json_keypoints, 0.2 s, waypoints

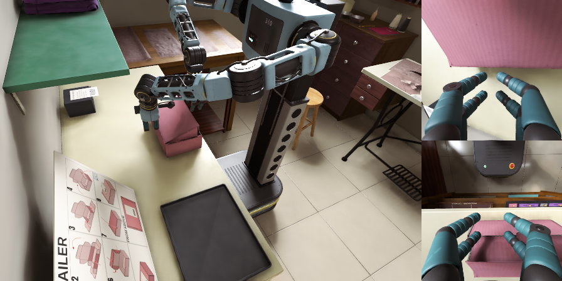R 359 -64 893, 1 0 -100, 1 100 0, 38, tips 19 -26 131, 19 28 131, -19 30 131, -19 -28 131. L 570 3 897, -2 -36 -93, 11 93 -36, 15, tips 19 15 131, 19 -15 132, -19 -15 131, -19 15 131. Base. Camera 690 719 1517, -35 -62 -71, -90 42 7
{"right": {"points": [357.5, -63.3, 1013.3, 358.7, -92.6, 893.4, 359.1, -34.9, 893.2], "thumb": [18.7, -26.1, 131.4], "index": [18.6, 27.8, 131.2], "middle": [-18.6, 29.5, 131.4], "ring": [-18.6, -27.5, 131.1]}, "left": {"points": [571.8, 45.5, 1009.1, 571.4, 18.8, 890.8, 567.8, -13.5, 903.2], "thumb": [18.8, 15.4, 131.4], "index": [18.6, -15.5, 131.7], "middle": [-18.6, -15.2, 131.1], "ring": [-18.6, 15.2, 131.4]}, "base": [0.0, 0.0, 0.000]}

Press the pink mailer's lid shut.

{"right": {"points": [343.5, -116.2, 1016.9, 358.2, -151.6, 900.6, 353.5, -103.1, 895.5], "thumb": [18.7, -22.1, 131.3], "index": [18.6, 22.7, 131.1], "middle": [-18.6, 23.1, 131.4], "ring": [-18.6, -22.4, 131.1]}, "left": {"points": [550.9, 38.9, 1025.1, 550.3, 20.5, 905.3, 534.9, -8.8, 914.8], "thumb": [18.8, 14.8, 131.4], "index": [18.6, -15.5, 131.0]}, "base": [0.0, 0.1, 0.000]}
